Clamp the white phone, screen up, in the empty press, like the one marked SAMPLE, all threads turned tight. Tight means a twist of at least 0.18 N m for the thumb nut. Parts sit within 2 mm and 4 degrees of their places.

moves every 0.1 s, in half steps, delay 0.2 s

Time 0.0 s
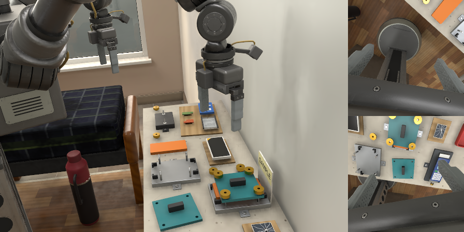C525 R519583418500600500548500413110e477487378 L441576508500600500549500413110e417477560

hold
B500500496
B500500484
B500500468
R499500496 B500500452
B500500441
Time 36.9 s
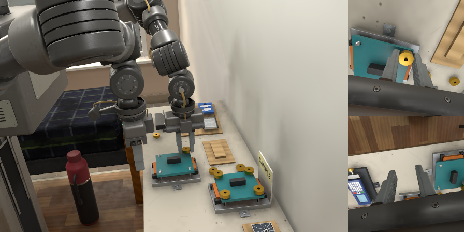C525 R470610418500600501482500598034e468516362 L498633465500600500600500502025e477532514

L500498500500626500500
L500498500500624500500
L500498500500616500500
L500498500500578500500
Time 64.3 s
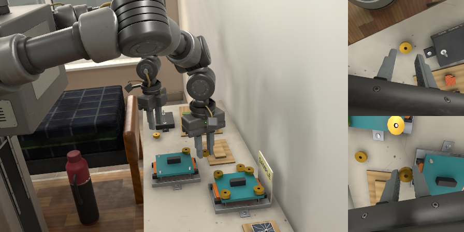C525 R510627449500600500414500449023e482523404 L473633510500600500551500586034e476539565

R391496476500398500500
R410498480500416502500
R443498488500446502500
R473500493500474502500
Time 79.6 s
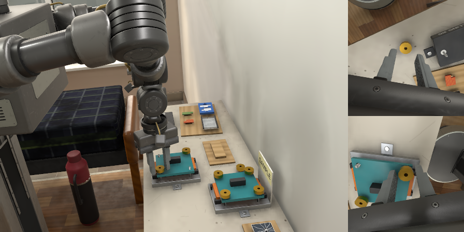C525 R479633443500600500415500447033e482525395 L473633510500600500551500586034e477539565

R500500500500446500500
R498500500
hold
hold
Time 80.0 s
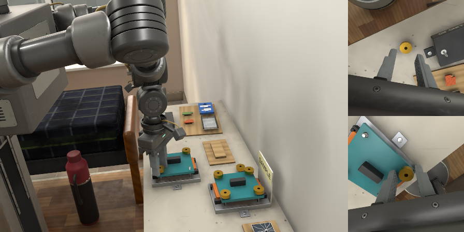C525 R479633443500600500456500410033e482525395 L473633510500600500551500586034e477539565

R500500500500500500467
hold
hold
hold
R500500500500508500500
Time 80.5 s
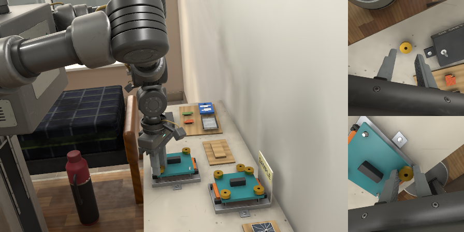C525 R479633443500600500457500410024e482525395 L473633510500600500551500586034e477539565

R500500500500548500500
R500500500500592500500
R500500500500618500500
R500500500500622500500e501512492
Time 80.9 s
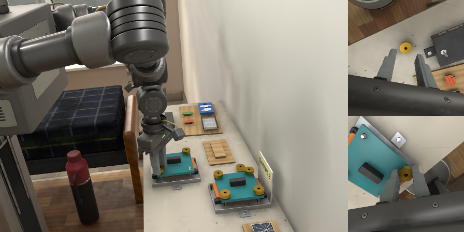C525 R479633443500600500447500415023e482525395 L473633510500600500551500586034e477539565

R500500500500624500500
R500500500500624500500
R500500500500626500500
R500500500500624500500e500510490
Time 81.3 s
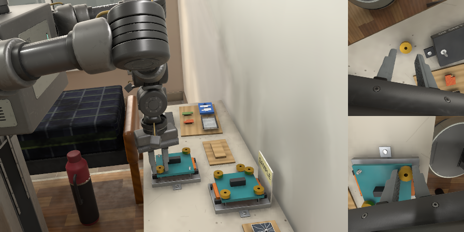C525 R479633443500600500402500480023e482528393 L473633510500600500551500586034e476539565

R498500500500624500500
R498500500500626500500
R498500500500626500500e501512494
R498498500500626500500
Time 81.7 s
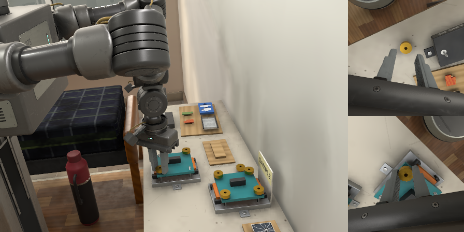C525 R480633443500600500420500560023e482531392 L473633510500600500551500586034e476539565

R498498500500624500500
R498498500500626500500
R498498500500626500500e499510494
R498498502500626500500
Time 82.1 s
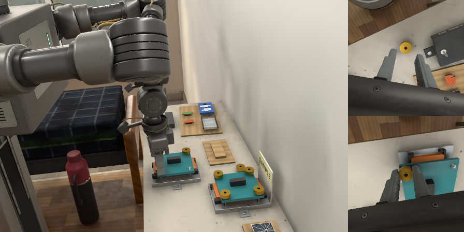C525 R480633443500600500492500600023e483534390 L473633510500600500551500586034e476539565

R498498502500626500500
R498498502500624500500
R498498502500624500500e500508498
R498498502500626500500
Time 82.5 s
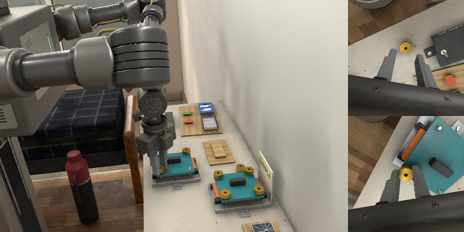C525 R480633443500600500570500572023e483537389 L473633510500600500551500586034e476539565

R498498502500626500500
R500498502500626500500e501494506
R500498502500624500500e501484508
R500498502500624500500
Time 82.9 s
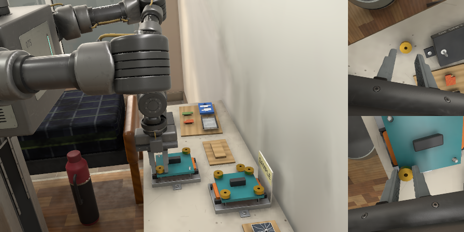C525 R479633443500600500599500485023e483539388 L473633510500600500551500586034e476539565

R500498502500626500500
R500498502500618500500e500508498
R500498502500580500500
hold
